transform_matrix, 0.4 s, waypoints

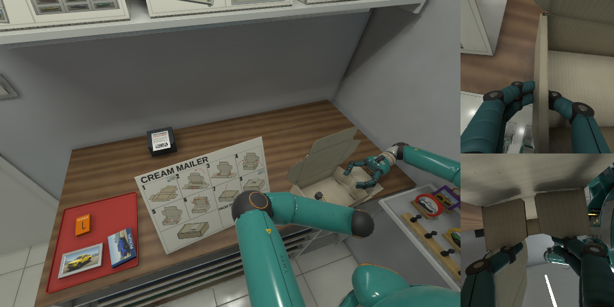R 473 -292 919, -13 96 -24, -99 -11 11, 47, tips 0 -32 145, 12 31 147, -12 34 147. L 414 -61 881, 56 4 -83, 13 -99 5, 4, tips 0 11 142, 12 -10 144, -12 -11 144. Base. Camera 176 320 1605, 62 -20 -76, -30 -96 1
right matrix: -0.082 -0.987 -0.135 0.473 -0.249 -0.111 0.962 -0.292 -0.965 0.112 -0.237 0.919; gripper: 0.047; thumb: 0.000 -0.032 0.145; index: 0.012 0.031 0.147; middle: -0.012 0.034 0.147
left matrix: 0.819 0.133 0.559 0.414 0.136 -0.990 0.035 -0.061 0.558 0.047 -0.829 0.881; gripper: 0.004; thumb: 0.000 0.011 0.142; index: 0.012 -0.010 0.144; middle: -0.012 -0.011 0.144
base: 0.000 0.000 0.000

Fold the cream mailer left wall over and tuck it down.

right matrix: -0.073 -0.988 -0.137 0.472 -0.245 -0.115 0.963 -0.292 -0.967 0.104 -0.233 0.912; gripper: 0.051; thumb: 0.000 -0.034 0.146; index: 0.012 0.033 0.146
left matrix: 0.819 0.129 0.559 0.415 0.137 -0.990 0.028 -0.064 0.557 0.054 -0.829 0.877; gripper: 0.000; thumb: 0.000 -0.011 0.130; index: 0.012 0.011 0.134; middle: -0.012 0.012 0.133
